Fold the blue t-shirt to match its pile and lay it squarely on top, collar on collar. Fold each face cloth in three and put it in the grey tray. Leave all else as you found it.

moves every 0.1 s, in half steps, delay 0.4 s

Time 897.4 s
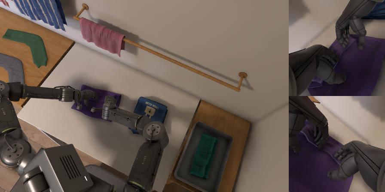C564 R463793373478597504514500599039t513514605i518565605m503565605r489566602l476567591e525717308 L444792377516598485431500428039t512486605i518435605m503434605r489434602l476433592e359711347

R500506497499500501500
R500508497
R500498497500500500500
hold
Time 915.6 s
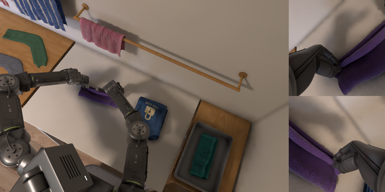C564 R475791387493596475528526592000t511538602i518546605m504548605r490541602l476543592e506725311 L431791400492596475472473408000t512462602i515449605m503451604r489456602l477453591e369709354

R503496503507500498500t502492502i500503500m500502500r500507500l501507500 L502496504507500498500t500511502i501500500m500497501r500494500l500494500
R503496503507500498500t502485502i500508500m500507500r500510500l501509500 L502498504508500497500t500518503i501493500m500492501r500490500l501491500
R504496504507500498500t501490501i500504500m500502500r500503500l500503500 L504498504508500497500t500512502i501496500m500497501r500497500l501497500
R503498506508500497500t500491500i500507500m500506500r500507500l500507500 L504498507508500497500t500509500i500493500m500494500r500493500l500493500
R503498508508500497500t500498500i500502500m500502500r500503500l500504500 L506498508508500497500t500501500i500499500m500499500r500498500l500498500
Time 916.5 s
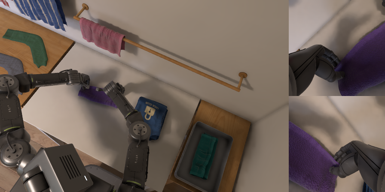C564 R476791390495598482529519594020t513523604i518556605m503555605r489555602l477556592e507725311 L431791402494598482471481406024t513479604i518443605m503443605r489443602l477442592e368710353

R506498514508500497500i500505500 L507498515510500498500
R507498518508500497500 L510496518508500497500i500498500
R510498521507500498500 L510496521508500497500
R510498524507500498500 L510496524507500498500l500499500
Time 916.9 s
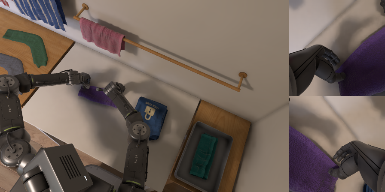C564 R476791392496599487530514594031t513518604i518562605m503561605r489562602l477564592e507725311 L432791405496599487471486405033t513484605i518438605m503438605r489437602l477435592e369710353

R510498527508500497500 L510498527507500498500
R510498527510500498500 L512498528508500497500
R509496525510500498500 L512498525508500497500
R509496520508500497500 L509498522510500498500
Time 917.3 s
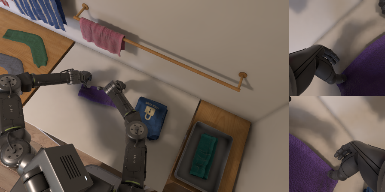C564 R477791396497600491530510595040t512513604i518565605m503566605r489565602l477568592e504725311 L433791408497600491470491405039t513487605i518435605m503435605r489435602l477433592e370710354

R506496514508500497500 L505498518510500498500
R506496508508498497500i500501500r500501500 L502496513508500497500
R504486501508488497500 L496486507508500497500
R504476493507476498500t500499500 L490476502508500497500
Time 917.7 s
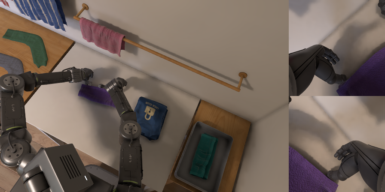C564 R479791402498600496530505595040t512513604i518565605m503566605r489565602l477568592e498726311 L435791414499600496470496405039t513487605i518435605m503435605r489434602l477432592e373711355

R505460489507468498500 L483460500510500498500
R505448486506464500500i500501500m500501500r500501500l500501500 L479450499510500498500
R504446484506464500500 L479444499508500497500
R502454483506462500500t500499500 L479444499508500497500m500499500r500499500e467478485
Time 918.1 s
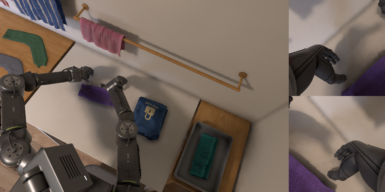C564 R480791404500600500528500596040t512513604i518566605m503566605r489566602l477568592e494725311 L435790417500600500470500404039t513487605i518435605m503435605r489434602l477432592e373712355

R504468484504462501500 L479450496508502497500e473480488
R504478484503460503500i500501500m500501500r500501500l500501500 L480458495508504497500e476484488
R502486483503460503500 L481464490506506497500
R501488482503460503500t500499500 L481464488506506497500t500501500i500499500
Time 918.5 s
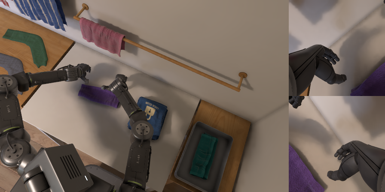C564 R481782403501600504505496600042t512512604i518567605m503567605r489567602l477569592e510723311 L432782417502600506470507405039t513487605i518435605m503435605r489434602l477432592e367710353

R498492479501458501500 L481466485506506497500
R498490479501458501500i500501500r500501500l500501500 L481466482507506498500
R498492476501458501500 L480468481507506498500
R497492475501460501500t500499500m500501500 L477468478506506497500m500499500r500499500l500499500
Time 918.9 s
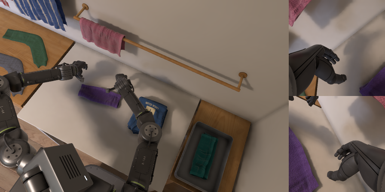C564 R481779401499600506482494598043t512512604i518567605m503567605r489568602l476570592e518721309 L428775417504599511468511406040t513487605i518435605m503434605r489434602l477432592e362706350

R495492473501460501500 L477468475506506497500
R494492472501460501500r500501500 L477470472506506497500i500499500
R492494468501458501500 L477472469507506498500
R492496468501458501500t500499500i500501500m500501500l501501500 L475474468t500501500l500499500
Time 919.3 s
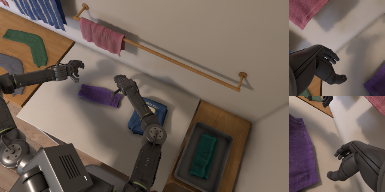C564 R480778398497600506461493592044t512511604i518568605m503568605r489568602l476570592e523722307 L425770415505599514466515407041t513488605i518434605m503434605r489434602l477432592e356705346

R492496465501458501500 L475476465504504498500
R491494466503460503500l500501500 L475478462506506497500
R491496463501460501500 L475480459506506497500
R489498462501458501500t500499500i500501500m500501500r500501500 L475482457506506497500m500499500r500499500
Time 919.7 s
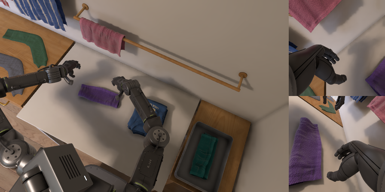C564 R479777394495600506440492579045t512510604i518568605m503568605r489569602l476571592e526724305 L421765411507598518463519409042t513488605i518433605m503433605r489433602l477432592e349704341

R489496462501458501500 L475484454506506497500
R489498462501460501500e501504501 L476486455506506497500
R494498472501474501500 L484490468
R497498483
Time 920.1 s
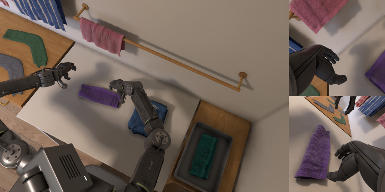C564 R477776388493600506422490562047t512510604i518569605m503569605r489569602l477572592e527726304 L417761405509597521460523411043t513488605i518433605m503433605r489433602l477431592e343703334

R500496494499496501500
hold
hold
hold
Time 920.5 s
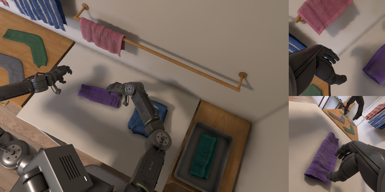C564 R475776382491599505410489542048t512509604i518570605m503570605r489570602l477572592e528728303 L412758398512596524458526413043t513488605i518433605m503432605r489432602l477431592e337704326

R500512494501498499500
R501526493501496499500
R501538493500494500500
R503540494500492500500
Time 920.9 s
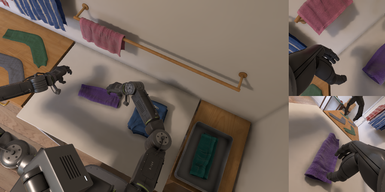C564 R475776382490599504409489541048t512509604i518570605m503570605r489570602l477572592e528727303 L412758398512597523458526413043t513488605i518433605m503432605r489432602l477431592e337704325

R503540494500492500500
R501540493500492500500
R501540493500492500500
R503536494
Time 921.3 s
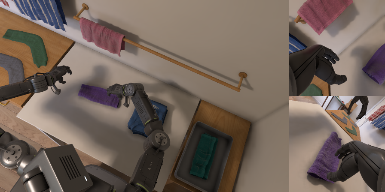C564 R475781381490599504408490539048t512509604i518570605m503570605r489570602l477572592e527729303 L412758398512597523458526413043t513488605i518433605m503432605r489432602l477431592e337704325

R503526494501496499500
hold
hold
hold
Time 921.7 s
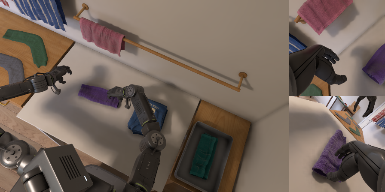C564 R476788381490599503407490534048t512509604i518570605m503570605r489570602l477572592e523733303 L412758398512597523458526413043t513488605i518433605m503432605r489432602l477431592e337704325

hold
R500500497
R500504497
R500508497
R501510496
R501510496499500501500
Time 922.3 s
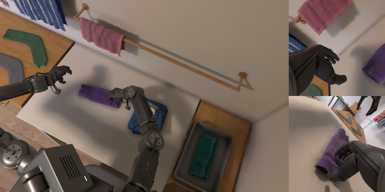C564 R476790380491599504406490533048t512509604i518570605m503570605r489570602l477572592e521734303 L412758398512597523458526413043t513488605i518433605m503432605r489432602l477431592e337704325

R500510497
R500512497
R500512497
R501510496e492496506
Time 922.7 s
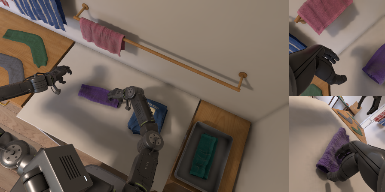C564 R476792380491599504406490533048t512509604i518570605m503570605r489570602l477572592e520735303 L412758398512597523458526413043t513488605i518433605m503432605r489432602l477431592e337704325

hold
hold
Ri499500500
hold
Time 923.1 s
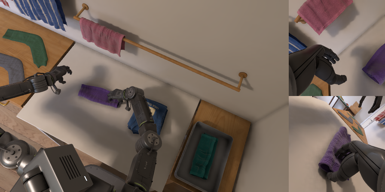C564 R476794380490599503406490533048t512509604i518570605m503570605r489570602l477572592e519735304 L412758398512597523458526413043t513488605i518433605m503432605r489432602l477431592e337704325

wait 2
R500502497
Rm500500501
hold
R500502497
R500504497
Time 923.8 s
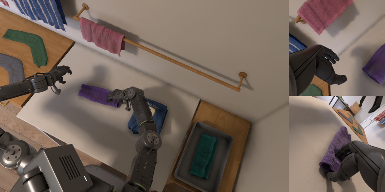C564 R476795380490599503406489533048t512509604i517570605m503570605r489570602l477572592e519735304 L412758398512597523458526413043t513488605i518433605m503432605r489432602l477431592e337704326

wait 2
Rt500503500i500499500m500499500r500495500l500496500
Rt501508500i500496500m500498500r500494500l500494500
R499504499t500502500i500499500m500499500r500496500l500497500
R499504499t501511499i500493500m500496500r500496500l500496500
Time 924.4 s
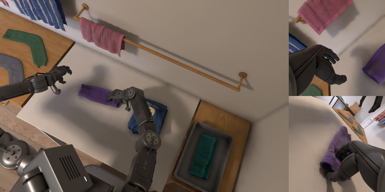C564 R476795380490599503406489533048t512509604i517570605m503570605r489570602l477572592e518735304 L412758398512597523458526413043t513488605i518433605m503432605r489432602l477431592e337704326

R497504497t501521496i500487499m500493499r500496500
R497504497t502527492i500484497m500491498r500496500l500496500
R499504499t502522492i500484496m500490498r500494500l500495500
R499504499t501507498i500491498r500493500l500493500
Rt500500501i500495499m500496500r500495500l500496500
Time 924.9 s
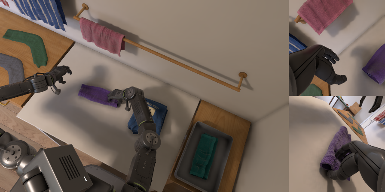C564 R475795381490599503406489533040t513515604i518567605m503568605r489565602l477566592e517735304 L412758398512597523458526413043t513488605i518433605m503432605r489432602l477431592e337704326

R500504497t499492503i500499501m500499501r500500499l500500499
R500504497t499486505i500503502m500501502r500502500l500503500
R497504497t499485504i500504502m500502502r500503500
Rt499489503i500503502m500500502r500501501l501500500
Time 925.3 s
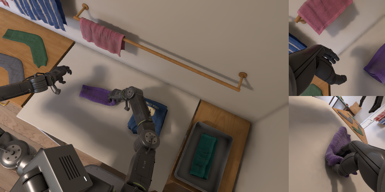C564 R474795381490599503406489533008t514537599i518556603m503559603r489560602l477561592e516735305 L412758398512597523458526413043t513488605i518433605m503432605r489432602l477431592e337704326

R496504499t499492501i500503501
Rt500499501i500501501m500501501r500496500l500496500
R496504499t500507499i500498500m500501500r500494500l500494500
Rt501516496i500494498m500498499
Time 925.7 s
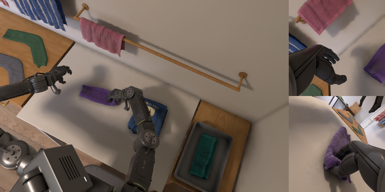C564 R474795381490599503406489533016t513527603i518555604m503558604r489558602l476560592e516734305 L412758397512597523458526413043t513488605i518433605m503432605r489432602l477431592e337704326

R496504499t502524492i499490497m500496499l500496500
Rt503526488i499487495m500494498r500498500
R497502497i499487496m500494499r500498500l500498500
Rt503521489i500486495r500498500l500498500
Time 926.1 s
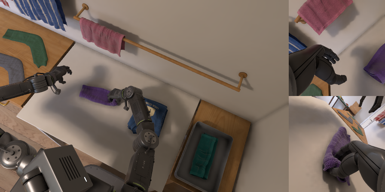C564 R474795381490599503406489533020t513523604i518554605m503556604r489555602l477557592e515734305 L412758397512597523458526413043t513488605i518433605m503432605r489432602l477431592e337704326

R497504497t503521489m500494499r500498500
R497504497t503522488i500485494m500493498r500497500l500498500
R497504497l500498500
R497504497t503523488i499484494
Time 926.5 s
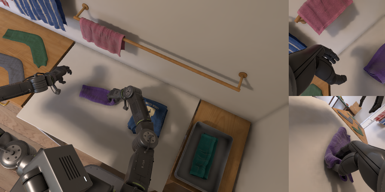C564 R473795382490599503406489533005t513535602i517552604m503553603r489552602l477553592e515734305 L412758398512597523458526413043t513488605i518433605m503432605r489432602l477431592e337704326

R496504499l500499500
Rm501494498r500499500l500499500
R494502497i498484494m501493498r500498500
hold
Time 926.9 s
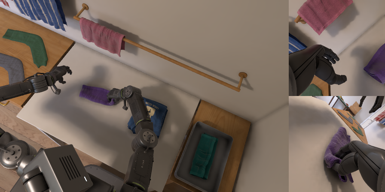C564 R472795382490599503406489533004t514535602i518551604m503551604r489549602l477550592e514734306 L412758398512597523458526413043t513488605i518433605m503432605r489432602l477431592e337704326

Rt502524488l500499500
Rt503524487i499483493
Rt503525487
Rm500493497r500499500l500499500
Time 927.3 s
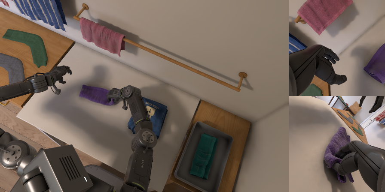C564 R472795382490599503406489533004t514535602i519551605m504551604r489548602l477549592e513734306 L412758397512597523458526413043t513488605i518433605m503432605r489432602l477431592e337704326

R500504497
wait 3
R499488499501500501500
R496478499503500506500e516490501
R493468499
